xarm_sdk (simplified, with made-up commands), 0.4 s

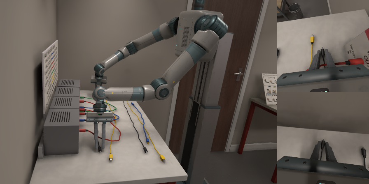R 600 -526 22, -3 -50 -87, -100 6 0, 21. L 653 365 23, 0 50 -87, 100 2 1, 21. Base. Camera 754 1286 598, -26 -92 -29, -96 24 11
right.set_servo_cartesian([599.9, -526.0, 21.9, 180.0, -30.1, -93.2])
right.set_gripper_position(139)
left.set_servo_cartesian([653.0, 365.2, 22.9, 179.6, -30.0, 91.3])
left.set_gripper_position(139)
base.move(0.0, 0.0, 0.0)

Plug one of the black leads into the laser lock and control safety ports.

right.set_servo_cartesian([600.0, -526.2, 18.5, 180.1, -30.1, -93.2])
left.set_servo_cartesian([652.2, 365.2, 18.1, 179.6, -30.0, 91.2])
base.move(-0.2, 0.0, 0.0)
